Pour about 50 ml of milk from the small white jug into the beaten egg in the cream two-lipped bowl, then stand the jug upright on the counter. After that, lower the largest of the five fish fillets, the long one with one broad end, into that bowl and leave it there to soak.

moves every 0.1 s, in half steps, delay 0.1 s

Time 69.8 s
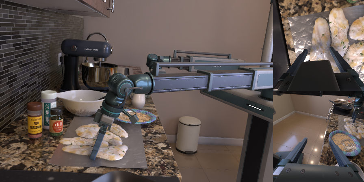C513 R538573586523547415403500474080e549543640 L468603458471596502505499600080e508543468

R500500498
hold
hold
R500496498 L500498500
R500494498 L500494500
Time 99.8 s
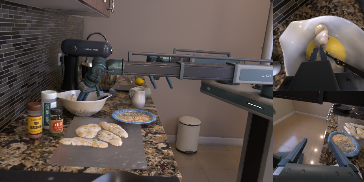C513 R538571585523547415403500474080e550541640 L434594557459584534563500577011e485541538

hold
hold
hold
L502496500500500500540
L502496500500500500540
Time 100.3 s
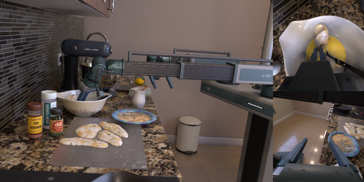C513 R538571585523547415403500474080e550541640 L434594557459585534563500577008e485541538

L502496500500500500540
L502496500500500500540
L502496500500500500540
L502494500500500502534
hold
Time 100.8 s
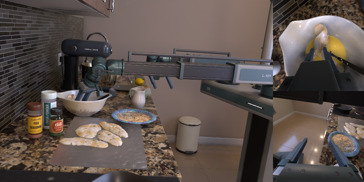C513 R538571586523547415403500474080e550541640 L434594557459585534563500577041e485541538

L502496498
hold
hold
L502496500
hold
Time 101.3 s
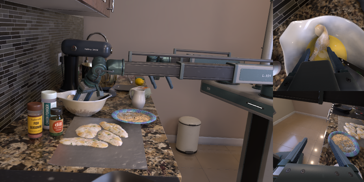C513 R538571586523547415403500474080e550541640 L434594557458584534563500577060e485541538

hold
hold
L502490498504500502500
L504484496507500509500
L509472493511500515500
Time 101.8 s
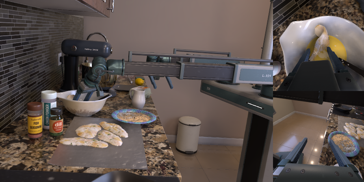C513 R538571586523547415403500474080e550541640 L434594557458584535563500577060e486541538

L513462491515500519500
L517454489518500523500
L521448485520500524500
L525446482520500524500
L529444482520500526500
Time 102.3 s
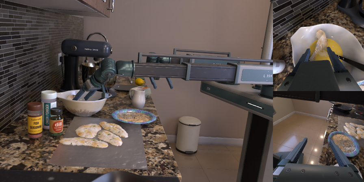C513 R538571586523547415403500474080e550541640 L437585554444569546563500577060e497541529

L531444480518500523500
L534444478518500523500
L538446475517498521500
L544448475515496519500
L550450471515496519500
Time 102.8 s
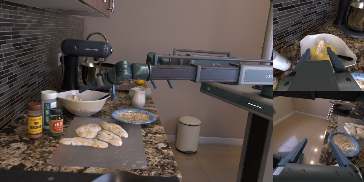C513 R538571585523547415403500474080e550541640 L446571548431547556563500578060e513541520

L552450472513496519500
L556454468513496517500
L560456470513494515500
L562460468511494515500
L558466472507494513500
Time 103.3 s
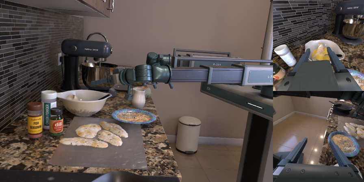C513 R538571585523547415403500474080e550541640 L460559540423528557559500581060e532541512

L544474477505496508500
L529482486504498506500
L515490491
L506494498
hold
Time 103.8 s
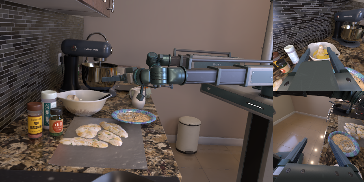C513 R538571585523547415403500474080e549541640 L470554534419520555556501583060e544541509

hold
hold
hold
hold
hold
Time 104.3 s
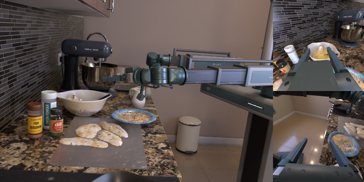C513 R538571585523547415403500474080e549541640 L470554534419520555556500583060e544541509

hold
hold
hold
hold
hold
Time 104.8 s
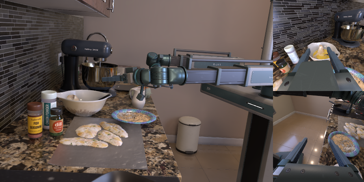C513 R538571585523547415403500474080e549541640 L470554534419520555556500583060e544541509

hold
hold
hold
hold
hold
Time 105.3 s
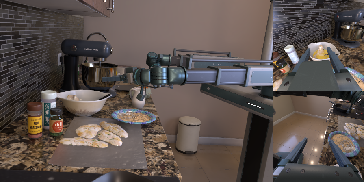C513 R538571585523547415403500474080e549541640 L470554534419520555556500583060e544541509

done
